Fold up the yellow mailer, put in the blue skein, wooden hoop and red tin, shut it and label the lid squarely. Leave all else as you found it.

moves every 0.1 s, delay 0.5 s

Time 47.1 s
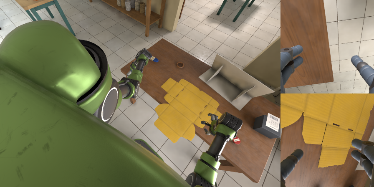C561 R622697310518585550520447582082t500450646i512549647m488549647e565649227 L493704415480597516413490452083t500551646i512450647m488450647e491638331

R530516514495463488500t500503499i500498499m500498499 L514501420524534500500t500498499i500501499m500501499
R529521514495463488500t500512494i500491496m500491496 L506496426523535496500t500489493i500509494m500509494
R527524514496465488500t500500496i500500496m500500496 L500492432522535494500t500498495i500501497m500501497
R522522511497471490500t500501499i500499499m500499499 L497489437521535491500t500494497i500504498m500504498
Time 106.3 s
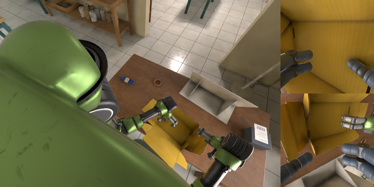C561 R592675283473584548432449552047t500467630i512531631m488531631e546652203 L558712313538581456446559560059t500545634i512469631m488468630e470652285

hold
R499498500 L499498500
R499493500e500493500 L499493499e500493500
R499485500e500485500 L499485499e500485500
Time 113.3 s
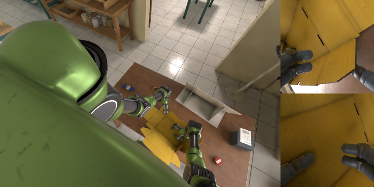C561 R572750304452583529466452581043t500471628i512531631m488531631e563648237 L557745347511577437502563578047t500533629i512469631m488468630e501643316

Rt500491504 L490504498500498500500
Rt500490504 L483500489500491501500
L479493477500483501500
Rt500489505 L483485464499475502500
L493480455498470501500
Rt500488505 L508481452496468501500
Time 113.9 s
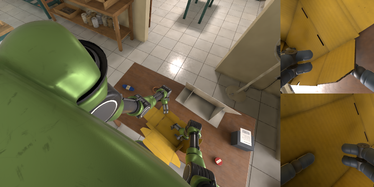C561 R572750305452583529466452581043t500471628i512531631m488531631e563647237 L557745347511577437502563578047t500533629i512469631m488468630e500643316

L521485455494468501500t500499500
Rt500488504 L531491465488469501500
L536496476481470502500t500498500
Rt500488504 L539501488475473502500
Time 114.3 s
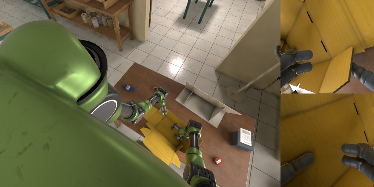C561 R572750305452583529466452581044t500470628i512531631m488531631e564647237 L552743340521577440487563577047t500533629i512469631m488468630e488650303

Rt500487505 L539504497472476503500
L534506503474482502500
L526506506480488502500
Rt500486504 L516504505487493501500
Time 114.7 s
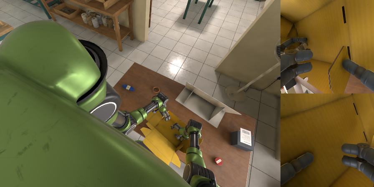C561 R573749305452583529466452581045t500469629i512531631m488531631e564647237 L559739328540573445463568564048t500534629i512469631m488468630e484651297

L507501503494497501500
L498498498501500500500
L489495495508504499500
Rt500485504 L479493493517509499500
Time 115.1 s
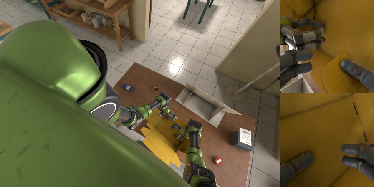C561 R572749305453583529466452581045t500469629i512531631m488531631e564647237 L570740326552558438449580532046t500532629i512469631m488468630e497646308

L471492494524515498500
L465493499527521497500t500501500
Rt500485504 L462494506527525497500
L460492519521526498500
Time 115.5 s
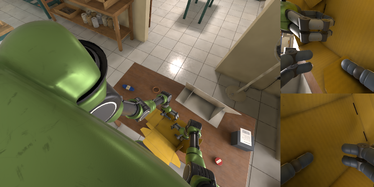C561 R572749305453583529466452581045t500469629i512531631m488531631e564647237 L572740327554554436448581525046t500532629i512469631m488468630e498645310

Rt500485504 L458488529514524499500
L457482530504511501500
Rt500484504 L456479524496497502500
L457484513489482504500
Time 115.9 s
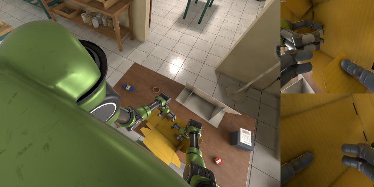C561 R572749305453583529466452581046t500468629i512531631m488531631e564647237 L563739326546568442455574551046t500532629i512469631m488468630e485651298

L459493504484473504500
L460501498481467505500
Rt500484504 L462504496480465505500
L462506495480464506500
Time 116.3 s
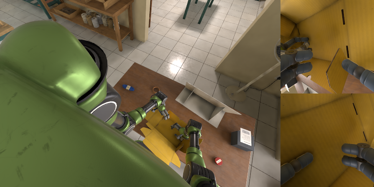C561 R572749305452583529466452581046t500468629i512531631m488531631e564647237 L550735334535575444469566569047t500533629i512469631m488468630e480652294

L462507493481465506500
L460514487483468505500
L460522479485473504500
R500506497 L463532469490482503500
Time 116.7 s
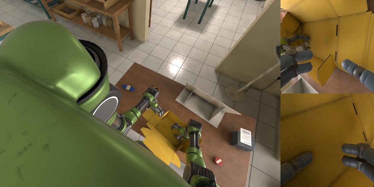C561 R573749305453583529466452581046t500468629i512531631m488531631e564647237 L540732336545569444453572551047t500533629i512469631m488468630e476652292

L472536461494490502500
L491531459
L511521462
L521511470
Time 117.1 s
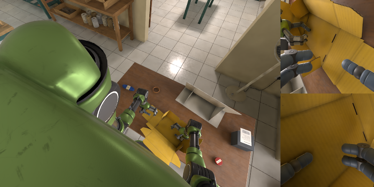C561 R573749305453583529466452581046t500468629i512531631m488531631e564647237 L526735334563560452436576510047t500533629i512469631m488468630e472652285

L522505478
L515501487
L508500493
hold
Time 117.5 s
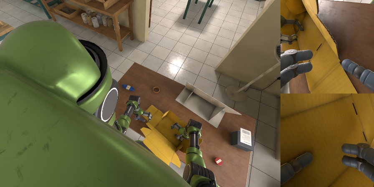C561 R573749305453583529466452581046t500468629i512531631m488531631e564647237 L519745323568558455434575497047t500533629i512469631m488468630e470652279

Rt500484505
hold
hold
Rt500484504 L501500500
